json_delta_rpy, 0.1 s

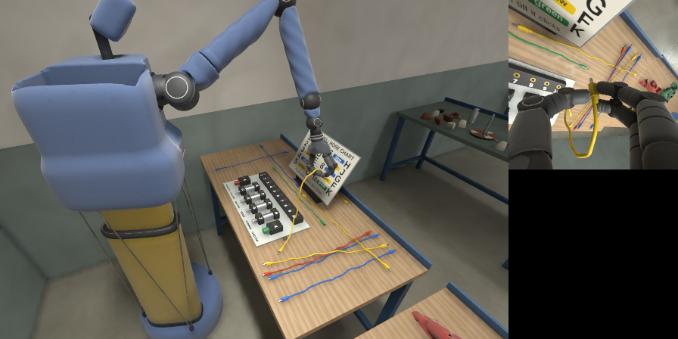R -12 -860 1116, -35 -17 -92, -64 -67 37, 4, tips 0 -16 159, 15 13 162, -15 10 160. Base. Camera -976 -467 1847, 82 -5 -57, -8 -100 -2

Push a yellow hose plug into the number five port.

{"arm": {"position": {"x": 15.3, "y": 16.7, "z": -8.3}, "rotation": {"roll": 2.0, "pitch": 1.2, "yaw": 1.5}, "grip": 0.01}}
